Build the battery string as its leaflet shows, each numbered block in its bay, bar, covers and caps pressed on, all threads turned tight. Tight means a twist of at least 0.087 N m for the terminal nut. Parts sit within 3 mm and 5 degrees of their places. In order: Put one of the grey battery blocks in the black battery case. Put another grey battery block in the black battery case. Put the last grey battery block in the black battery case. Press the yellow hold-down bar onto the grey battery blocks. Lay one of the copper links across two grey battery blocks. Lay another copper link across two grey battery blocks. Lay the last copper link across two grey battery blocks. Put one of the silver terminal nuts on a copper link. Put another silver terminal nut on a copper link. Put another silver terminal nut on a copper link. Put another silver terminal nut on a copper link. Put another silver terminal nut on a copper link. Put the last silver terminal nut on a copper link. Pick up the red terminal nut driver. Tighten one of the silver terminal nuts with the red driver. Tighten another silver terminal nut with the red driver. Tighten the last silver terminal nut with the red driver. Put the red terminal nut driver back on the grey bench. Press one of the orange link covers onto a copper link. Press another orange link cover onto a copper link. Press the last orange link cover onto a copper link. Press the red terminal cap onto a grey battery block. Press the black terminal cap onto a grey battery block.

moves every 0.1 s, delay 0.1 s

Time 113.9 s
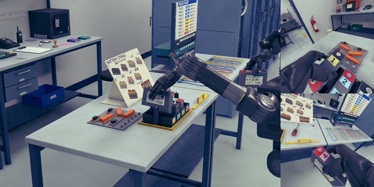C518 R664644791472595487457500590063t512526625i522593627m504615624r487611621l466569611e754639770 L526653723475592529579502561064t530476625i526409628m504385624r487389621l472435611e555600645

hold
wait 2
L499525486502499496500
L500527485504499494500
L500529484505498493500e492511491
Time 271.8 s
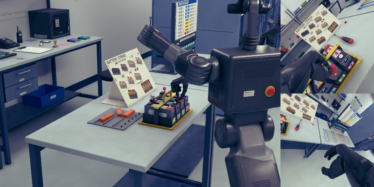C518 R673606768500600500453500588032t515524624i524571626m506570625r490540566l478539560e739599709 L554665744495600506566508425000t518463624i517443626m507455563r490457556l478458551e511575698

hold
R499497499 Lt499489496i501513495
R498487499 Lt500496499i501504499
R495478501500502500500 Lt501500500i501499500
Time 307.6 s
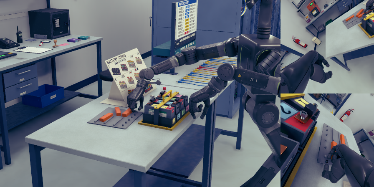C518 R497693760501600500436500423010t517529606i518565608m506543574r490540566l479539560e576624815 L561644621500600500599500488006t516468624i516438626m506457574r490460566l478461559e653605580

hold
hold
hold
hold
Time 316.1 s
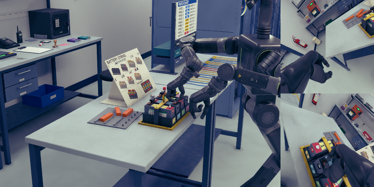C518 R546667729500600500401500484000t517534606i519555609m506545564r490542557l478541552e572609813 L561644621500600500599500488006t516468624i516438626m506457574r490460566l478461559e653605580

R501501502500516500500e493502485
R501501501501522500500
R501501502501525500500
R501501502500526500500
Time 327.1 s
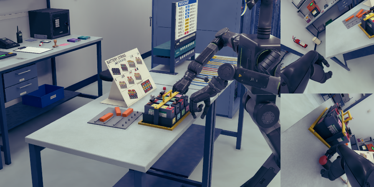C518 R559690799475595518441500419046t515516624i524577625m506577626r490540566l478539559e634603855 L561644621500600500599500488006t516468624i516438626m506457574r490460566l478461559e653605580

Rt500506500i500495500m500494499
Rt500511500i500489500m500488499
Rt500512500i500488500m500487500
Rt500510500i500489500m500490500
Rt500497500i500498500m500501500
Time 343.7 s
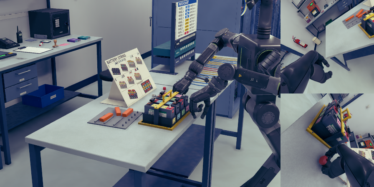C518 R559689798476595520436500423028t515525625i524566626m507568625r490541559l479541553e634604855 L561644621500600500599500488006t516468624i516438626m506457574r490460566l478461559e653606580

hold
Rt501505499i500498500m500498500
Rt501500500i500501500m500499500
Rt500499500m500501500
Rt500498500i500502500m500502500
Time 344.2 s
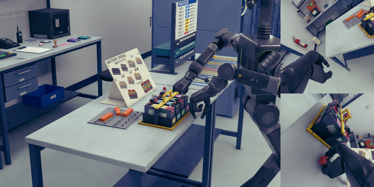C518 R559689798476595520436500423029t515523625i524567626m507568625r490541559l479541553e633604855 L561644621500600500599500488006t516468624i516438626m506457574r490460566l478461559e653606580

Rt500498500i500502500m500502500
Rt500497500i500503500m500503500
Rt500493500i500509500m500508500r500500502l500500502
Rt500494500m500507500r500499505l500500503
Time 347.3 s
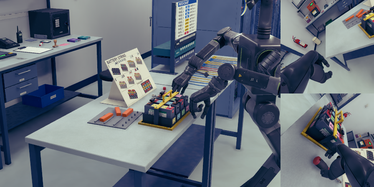C518 R558682798478595520434500425046t515516625i523577626m506577626r490540566l479539560e636602855 L561644621500600500599500488006t516468624i516438626m506457574r490460566l478461559e653606580

R499514499
R500513500
R500511501
R499506500
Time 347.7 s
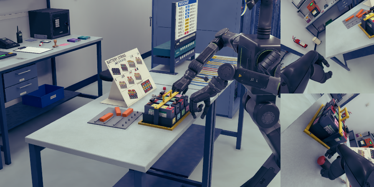C518 R558688798478595520434500425046t515516625i523577626m506577626r490540566l479539560e633604855 L561644621500600500599500488006t516468624i516438626m506457574r490460566l478461559e653606580

hold
hold
R500500500
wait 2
Rt500503500i500497500m500497500
Rt500509500i500491500m500491500
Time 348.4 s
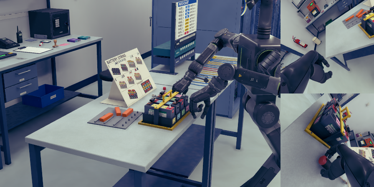C518 R558689798477595520434500425046t515516625i523577626m506577626r490540566l479539560e633605855 L561644621500600500599500488006t516468624i516438626m506457574r490460566l478461559e653606580

Rt500513500i500487500m500488500
Rt500512500i500487500m500487500
Rt500502499i500499499m500499499r500500499
Rt501505498i500500499m500500498r500500497l500500498
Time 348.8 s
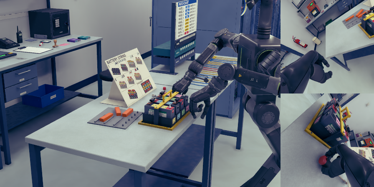C518 R558689798477595520434500425029t515524625i524567626m506568626r490540566l479539560e633605855 L561644621500600500599500488006t516468624i516438626m506457574r490460566l478461559e653606580

hold
Rt501510498i500494499m500494499r500500497l501500497
Rt500509499m500493499r500500497
Ri499494499m500493499l501501498
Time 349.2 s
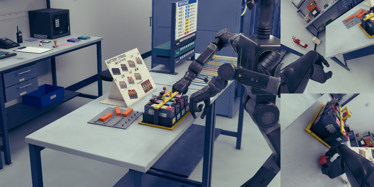C518 R558689798477595520434500425029t515525624i524568626m506570625r490540563l479539557e633605855 L561644621500600500599500488006t516468624i516438626m506457574r490460566l478461559e653606580

Rt500508499m500495499r500501498l500501498
R499497500i499497499
R498486501r500501499
R497473503
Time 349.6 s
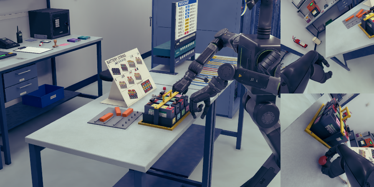C518 R558689798477595520434500425028t515524625i524566626m506568626r490541561l479540555e633605855 L561644621500600500599500488006t516468624i516438626m506457574r490460566l478461559e653606580

R494463505
R490458508500501500500
R486457511t501509498
R483459514i500496500
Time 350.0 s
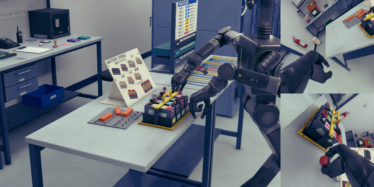C518 R556675800477595520433500426028t515524625i524566625m506568626r490541560l479540555e638601855 L561644621500600500599500488006t516468624i516438626m506457574r490460566l478461559e653606580

R480462517t501510498m500494498r500501499l500500499
R478464519
R475467522i499495499
R473470523
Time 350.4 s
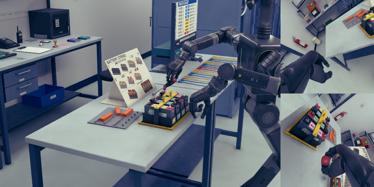C518 R548659807477595520433500426028t515525625i525567626m506567626r490542560l478540554e639599855 L561644621500600500599500488006t516468624i516438626m506457574r490460566l478461559e653606580

R470473525
R470477526
R473483523501500501500
R479488518
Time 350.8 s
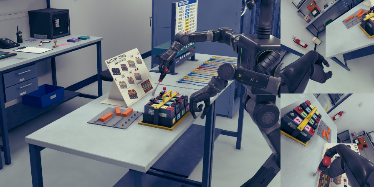C518 R537648817478595520433500426027t515525625i524567626m506567626r490542559l478540554e634600855 L561644621500600500599500488006t516468624i516438626m506457574r490460566l478461559e653606580

R489494510
hold
hold
hold
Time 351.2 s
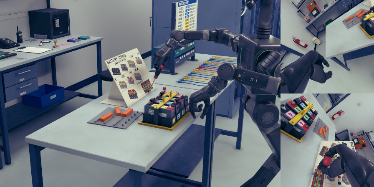C518 R531645822477595520433500425027t515525625i524567626m506566626r490542559l478540554e630601854 L561644621500600500599500488006t516468624i516438626m506457574r490460566l478461559e653606580

hold
hold
hold
hold
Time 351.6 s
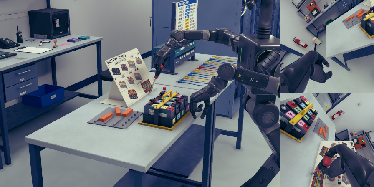C518 R531644822477595521433500426027t515525625i524567626m506566626r490542559l478540554e630601854 L561644621500600500599500488006t516468624i516438626m506457574r490460566l478461559e653606580

hold
hold
R493496506495500495500
R486492512489500490500
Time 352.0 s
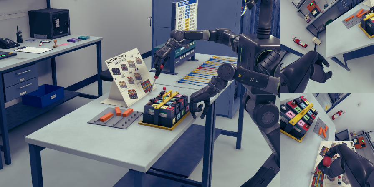C518 R531645822477595521433500426027t515525625i524567626m506566626r490542559l478540554e630601854 L561644621500600500599500488006t516468624i516438626m506457574r490460566l478461559e653606580

R481491515485500488500e471502494
R481493516485500488500e468500492
R481495516485499488500
R483498514486499488500
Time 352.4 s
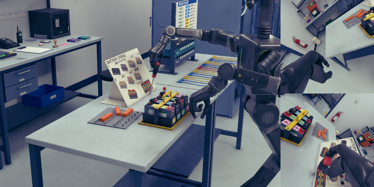C518 R525642828492600502433496426027t515525625i524567626m506566626r490542559l478540554e619602852 L561644621500600500599500488006t516468624i516438626m506457574r490460566l478461559e653606580

R488500510489500491500
R493502506494500495500
R498504503
R500504500502500498500
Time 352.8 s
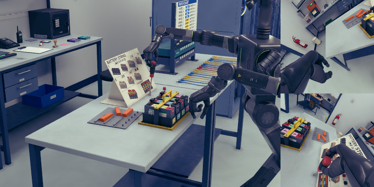C518 R520642832505599485433493426027t515525625i524567626m506566626r490542559l478540554e607603847 L561644621500600500599500488006t516468624i516438626m506457574r490460566l478461559e653606580

R500504499508500497500
R500504498512500496500
R500505498513500495500
R499506498514500494500t501509498m500498500
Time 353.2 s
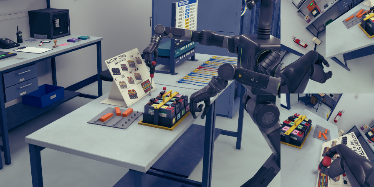C518 R520643831509599494433501426027t515524625i524566626m506566625r490542559l478540554e605603846 L561644621500600500599500488006t516468624i516438626m506457574r490460566l478461559e653606580

R499506498514500494500
R500506499514500494500
R501507499513499494500
R500506499512499495500
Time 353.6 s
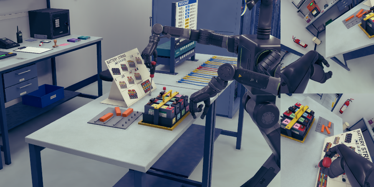C518 R520644831517598512434520427028t516523625i524566626m506566625r490542559l478540554e602601844 L561644621500600500599500488006t516468624i516438626m506457574r490460566l478461559e653606580

R500505500508499497500
hold
R501504503502500499500
hold
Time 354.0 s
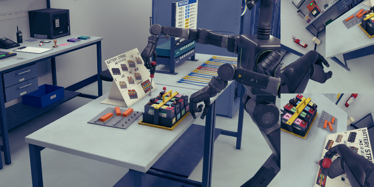C518 R520644830520595522436530429029t516523625i524566626m506566626r490542559l478540554e599600843 L561644621500600500599500488006t516468624i516438626m506457574r490460566l478461559e653606580

Rt501513498m500496499r500500499
Rt501514497i499496499r500501498l500501499
Rl500501498
Rr499501498
Rt500514497
Rt500515497
Ri499495499r500500499l500501499
Rt499508499i497495500m498493500
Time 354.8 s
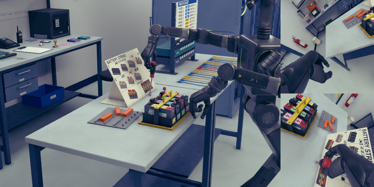C518 R520644830520595522436530429028t516523625i524566625m506567626r489543557l478541552e599600843 L561644621500600500599500488006t516468624i516438626m506457574r490460566l478461559e653606580

Rt500513498m497494501
Rt500519497
Rt502525495i499496500
Rt503528493
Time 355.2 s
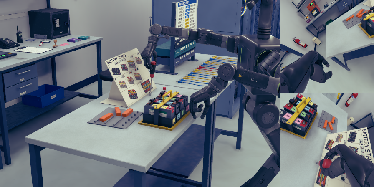C518 R520644830520595522436530429028t514522626i522565626m503565627r490543556l478542551e599600843 L561644621500600500599500488006t516468624i516438626m506457574r490460566l478461559e653606580

Rt503528492
Rt503528491i499492498
hold
hold
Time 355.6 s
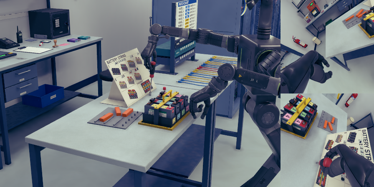C518 R520644830520595522436530429027t514526625i522568627m503568628r490543556l478542551e599600843 L561644621500600500599500488006t516468624i516438626m506457574r490460566l478461559e653606580

hold
R497502510498507497500t501506499i502493498m503493497r500497510l501497509
R493500516495512495500t501510498i502491498m503491496r500498508l501497507
R491501518493514494500r500499504l501499503
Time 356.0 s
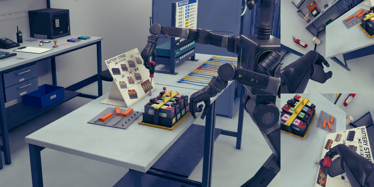C518 R520644832523596518433529432028t515525626i523568627m505567628r490540561l478540555e599600842 L561644621500600500599500488006t516468624i516438626m506457574r490460566l478461559e653606580

R491502513494512496500r500501498
R495504508497508498500t501513497
R499506503t502513497r500501497l500500498
R501508500503500501500
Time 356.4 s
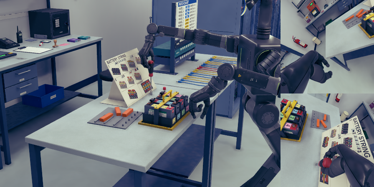C518 R517644836529595507425528440027t515523626i524566626m506566627r490541561l479540556e594600839 L561644621500600500599500488006t516468624i516438626m506457574r490460566l478461559e653606580

R501509499506498502500
R501509500509497502500
R501510500510497502500
hold
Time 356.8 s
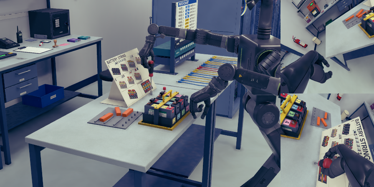C518 R517645835526595516426530440027t515522625i524564626m506565626r490542560l478540554e595600840 L561644621500600500599500488006t516468624i516438626m506457574r490460566l478461559e653606580

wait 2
Rt504517497r500501499l500501499
Rr500501498l500501498
Rt504518497
hold
Rr500500499
hold
Rt503515497m500496499
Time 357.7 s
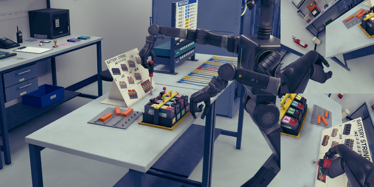C518 R517645835525595519426532440027t515522626i524564626m506564626r490542557l478541552e596600841 L561644621500600500599500488006t516468624i516438626m506457574r490460566l478461559e653606580

Rt502514498i497495500m498493500
Rt503521496
Rt503526494
Rt503527493
Rt502526494i499494499
